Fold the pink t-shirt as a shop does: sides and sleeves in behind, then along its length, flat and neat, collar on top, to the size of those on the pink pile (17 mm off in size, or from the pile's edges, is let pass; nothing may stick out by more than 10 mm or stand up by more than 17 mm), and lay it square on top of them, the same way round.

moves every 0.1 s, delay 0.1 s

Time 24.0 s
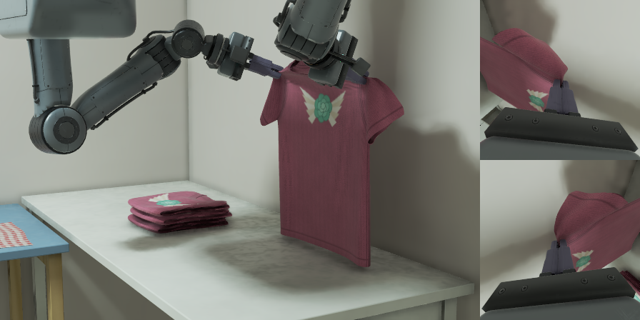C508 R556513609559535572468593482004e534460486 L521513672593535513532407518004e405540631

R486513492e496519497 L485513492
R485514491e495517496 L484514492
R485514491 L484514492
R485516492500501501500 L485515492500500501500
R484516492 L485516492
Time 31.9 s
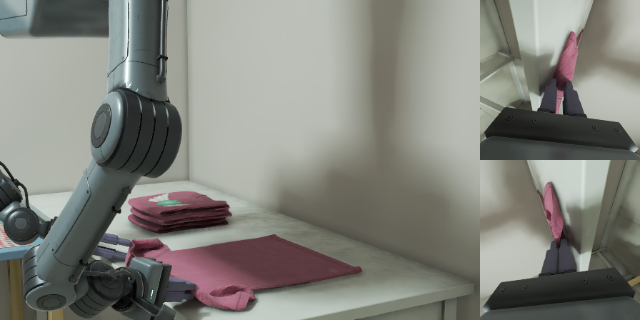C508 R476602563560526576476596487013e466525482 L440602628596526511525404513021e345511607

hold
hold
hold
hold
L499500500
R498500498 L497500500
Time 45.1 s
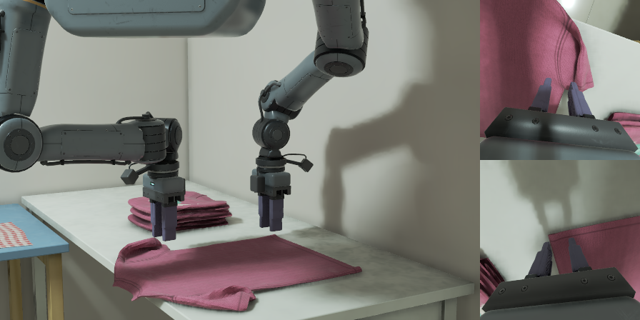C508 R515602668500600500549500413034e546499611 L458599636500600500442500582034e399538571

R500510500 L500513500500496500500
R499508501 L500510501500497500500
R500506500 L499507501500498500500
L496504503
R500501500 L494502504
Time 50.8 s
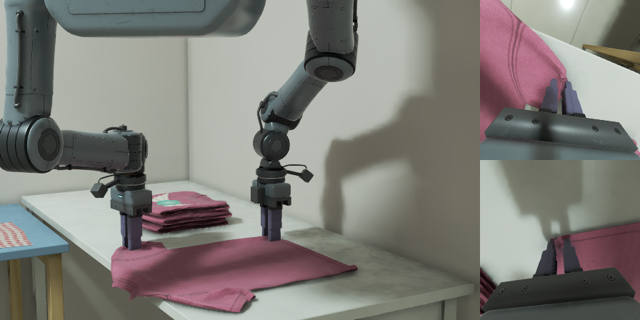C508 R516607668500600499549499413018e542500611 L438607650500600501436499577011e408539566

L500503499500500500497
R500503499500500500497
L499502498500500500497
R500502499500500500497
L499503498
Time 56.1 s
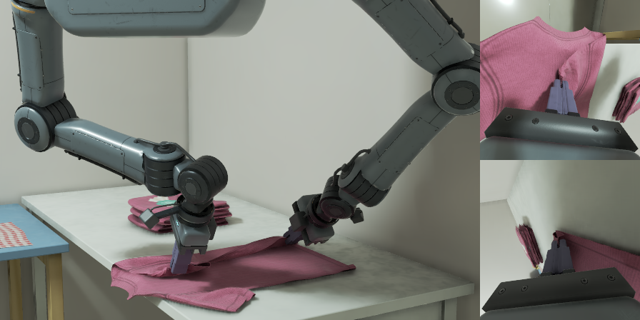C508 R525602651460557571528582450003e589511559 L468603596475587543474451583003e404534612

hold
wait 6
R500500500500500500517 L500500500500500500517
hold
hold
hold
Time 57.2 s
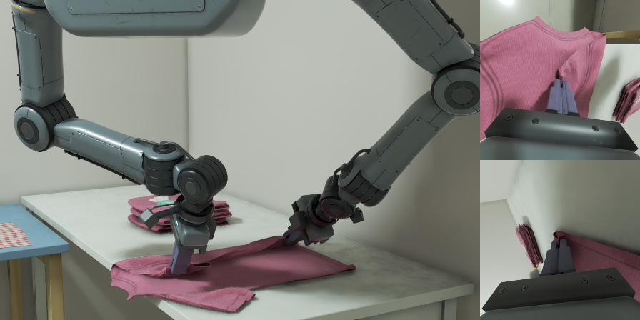C508 R525602651460557571528582450005e589511559 L468603596475587543473451583003e404534612

hold
hold
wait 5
R502500497499500499500 L502500498499500499500
R503500494498500498500 L503501495497500498500
R505500492497500498500 L505501493495500498500
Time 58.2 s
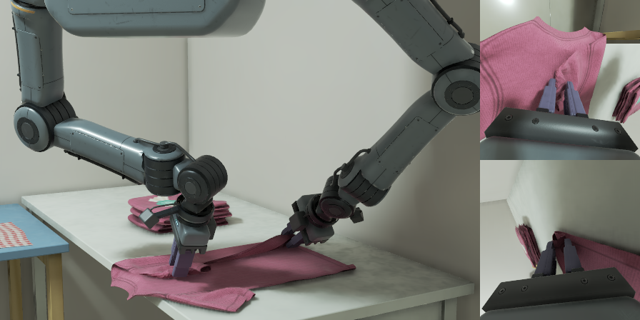C508 R525602651460558571528582450020e590511559 L468603595476587543473452583020e404534612

R505500491496500498500 L505501492494500497500
R505499491495500498500 L506501491494501496500
R505499491495501497500 L506501490494501496500
R505498491495501497500 L507501489493500496500
R506499489493500497500 L507500489493500496500
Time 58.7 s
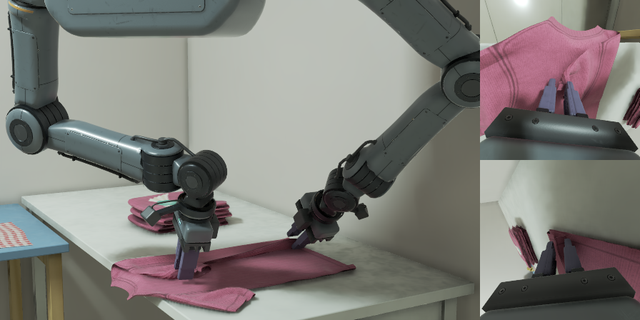C508 R528602646463565567532576444020e593508557 L472603591481592533471462588020e401535608

R506499490492500496500e508489503 L508500489493500496500
R505498491492500496500e507489504 L508499489494500497500
R505497491492500496500 L507498490494500497500
R505496491492500495500 L506498491494500496500
R504493492491499495500 L505495493494500496500
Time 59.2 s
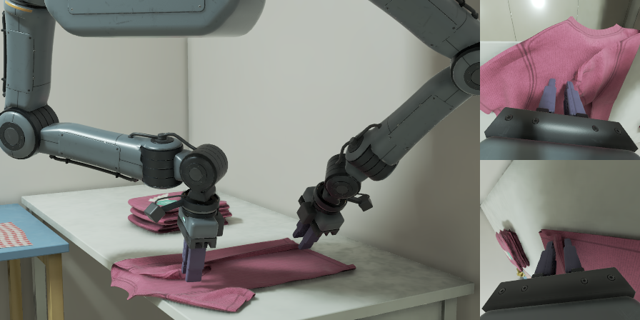C508 R531601641468575558536566434020e597503558 L475603585487597523469474592020e397536601

R504490494490499495500 L504490495494500497500
R504487495490500494500 L504486496494500497500
R503485495491500495500 L502483497494500497500
R502485495492500496500 L501483498495500497500
R502486497493500496500 L501485499496500498500
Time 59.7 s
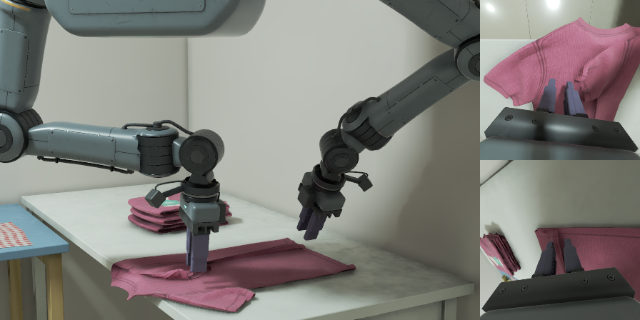C508 R533595637476587543543549424020e599497561 L478597582494599510468489594020e392537592

R501491498 L501491500498500499500
hold
R500501499499500500500
hold
hold
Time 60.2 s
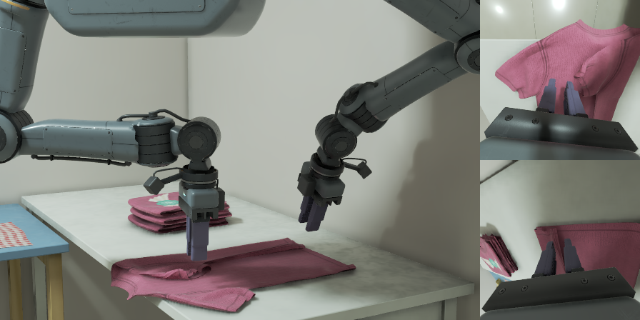C508 R534591636479591537544542421020e600495564 L478593582496600506468493594020e390537589

hold
B500502497
B500504491
B500508484
B499511477
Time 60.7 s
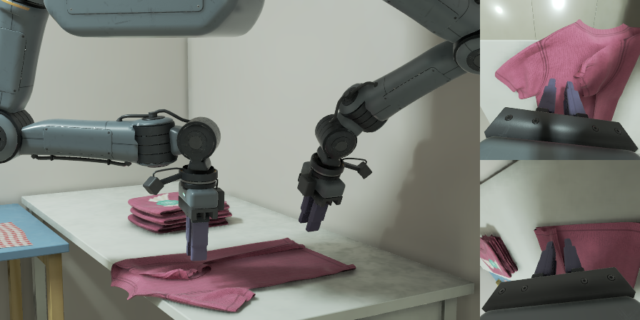C508 R534591635480591537543542420020e599495563 L478593582496600506469493595020e390537590

B499514470
B499517464
B500520458
B500523452
B500526446
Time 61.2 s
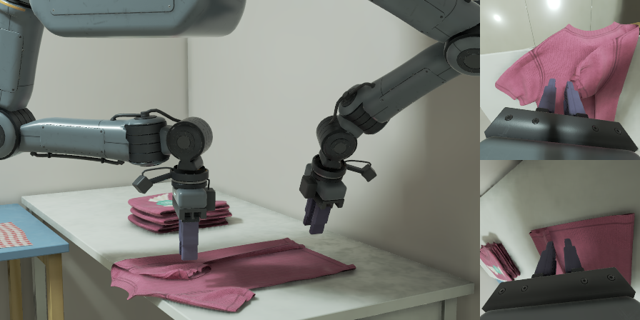C508 R536591629485591539533542416020e591495549 L474593583497600507480493598020e387537602

B499528441
B499530437
B500532432
B501534428
B501535425
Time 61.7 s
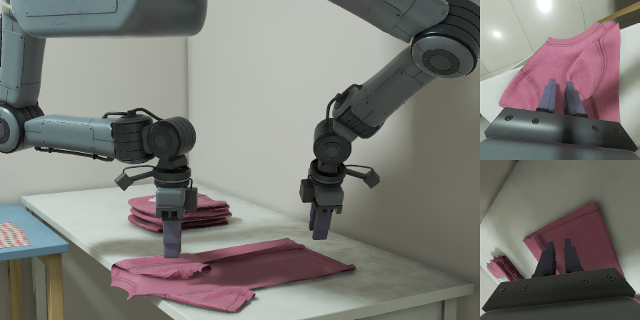C508 R537591617494591542513542410020e573495527 L466593586499600507503493600020e387537625

B500537423
B500538420
B500539418
B501539417
B501539417
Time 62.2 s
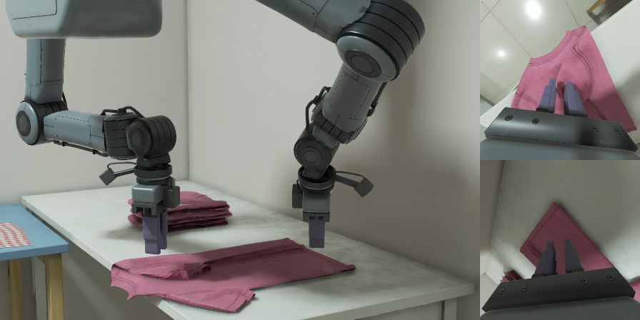C508 R535591602507591542486542411020e542495505 L458593594501600507533493594020e394537654

B500539417
B500539417
B500539418
B501538420
B501537423
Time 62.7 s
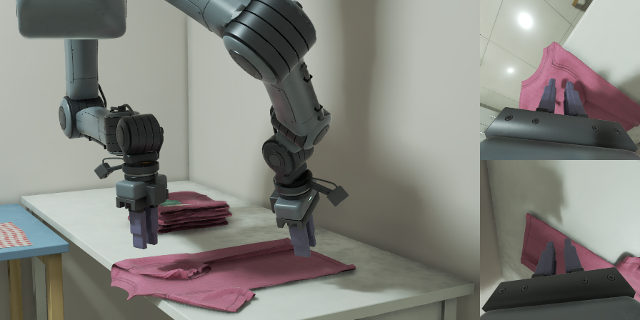C508 R528591587519591538458542420020e504495492 L452593603503600507561493579020e410537681

B500535426
B500533429
B500532433
B500530437
B499527442
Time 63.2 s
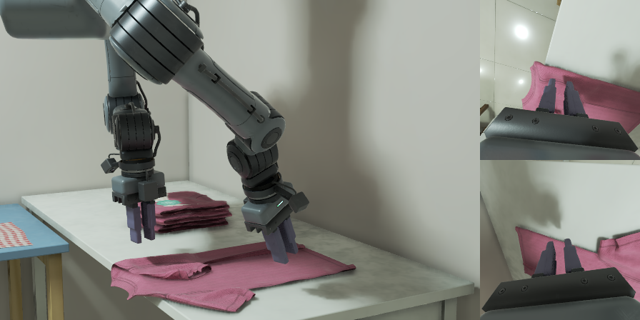C508 R519591577528591531439542433020e469495492 L450593612505600506579493561020e431537699

B499525447
B500522453
B500520459
B499517465
B499513471
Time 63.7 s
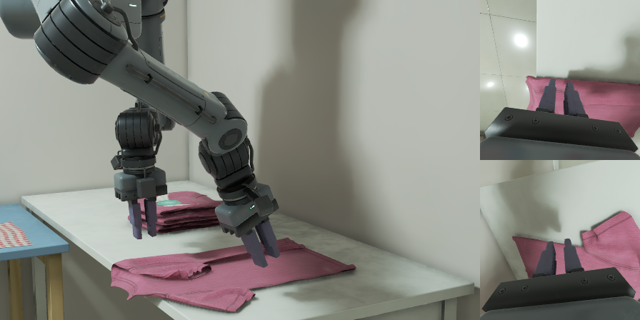C508 R510591572534591525427542447020e445495498 L450593620506600505590493544020e448537709

B500510478
B500507485
B500504492
hold
hold
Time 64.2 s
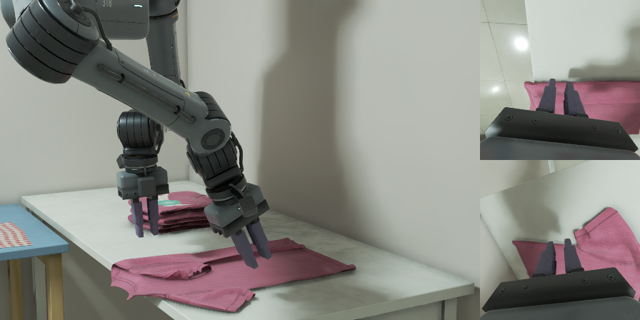C508 R507591569536591522422542453020e436495501 L451593623506600504593493535020e455537711

hold
hold
hold
R498500501500504501514 L509498500500503500514
R496500501501507503500 L518495500500507501500
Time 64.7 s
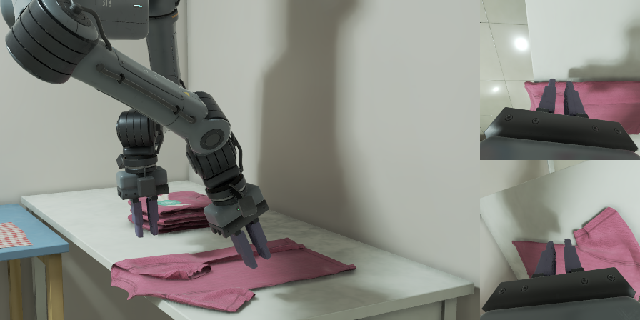C508 R506591569536591521422542454020e436495501 L451593623506600504594493535020e455537711

R495500502501509504500 L522494501500509501500
R494500502501511504500 L524494500500509501500
R494501503501512504500 L527494499500510501500
R494501503501512505500 L529495499499512501500
R494500503501513506500 L531495499499513501500
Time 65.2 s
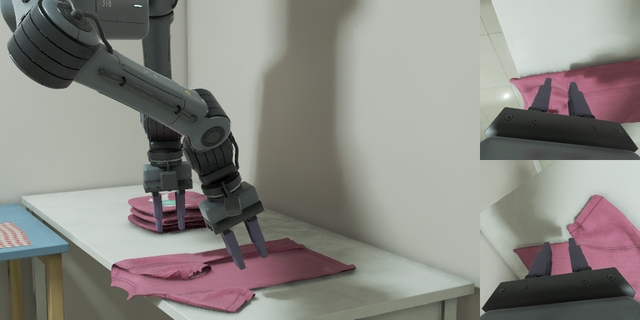C508 R503591570533593516412537471034e437497502 L464590623504600503598495518034e448537711

R493501503501514506500 L533495499500513501500
R493501502501515506500 L534495498500513500500
R493501502501516506500 L535496498500514501500
R494501502501516506500 L537497497500515501500
R494502502502516506500 L537497496499515501500
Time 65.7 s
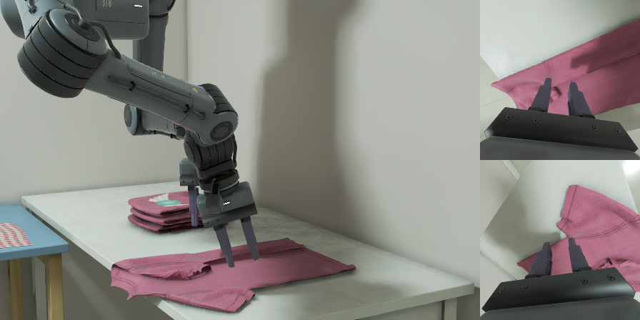C508 R499592572526596510404527499034e439500505 L483587623502600501600498492034e441538704

R493502502502517507500 L538498496499516501500
R493502502501518507500 L538499496500516501500
R494502502501518507500 L539499494500516500500
R495503501502518507500e508504507 L540500493500516500500
R495503501502518507500 L542502492500516500500
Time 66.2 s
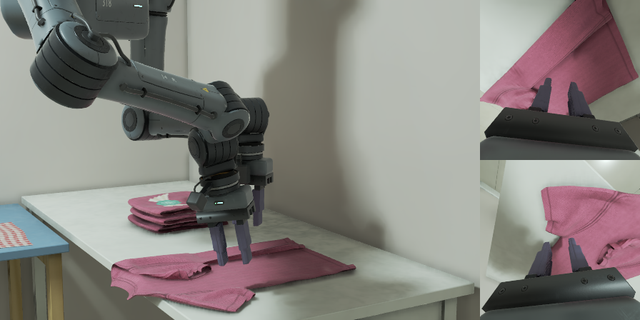C508 R496593573518598506405515528034e442504510 L502587620500600500594500465034e443540688

R495503500501518507500 L545504490500516500500
R496503501501518506500 L547506489500516499500
R496504500500518504500 L547508489500516499500
R496506500500518503500 L544509489500516500500
R497507500500518503500 L540510489500516500500
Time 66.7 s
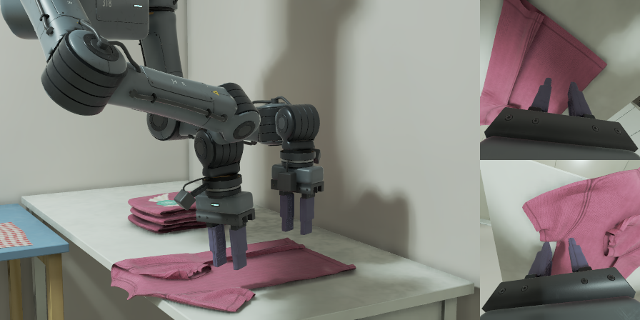C508 R493595573508600504421504562034e444507513 L529590615500600500577500436034e460538675

R498508500499518503500 L536511490499515499500
R497509500499517503500 L531511492499515499500
R496509501500516503500 L524511494500514500500
R497509499500516503500 L517511495500513500500
R498509499499516503500 L510511496500510499500
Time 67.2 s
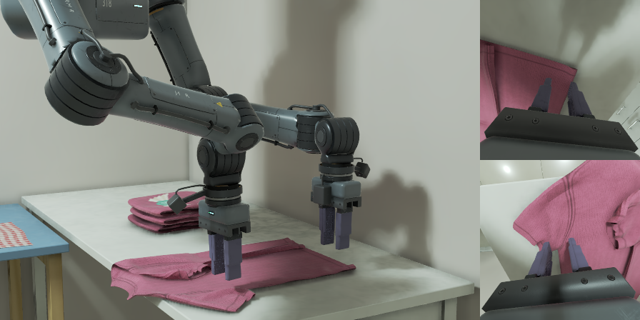C508 R492599573504600501443501582034e444511517 L545595610500600500557500418034e478532668

R498508500499515502500 L506511498500506499500
R498507499500511501500 L503511499
R498506496500507501500 L502511499
R499506493500504501500 L502511499
R501505492500502500500 L502512500
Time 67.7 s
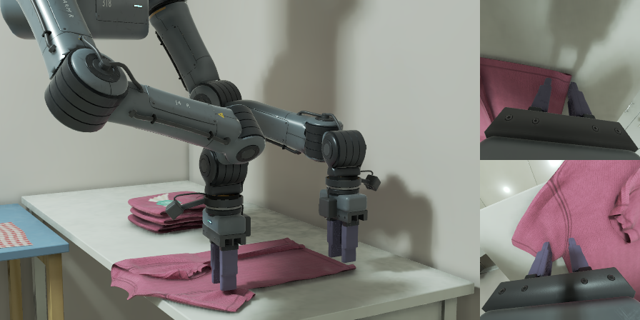C508 R491604572500600500465500594034e444513519 L548602609500600500549500413034e484529668

R502505491500502500500 L501511501
R502504491 L500509500
R502502491
R502501491 L500501500
R502500489
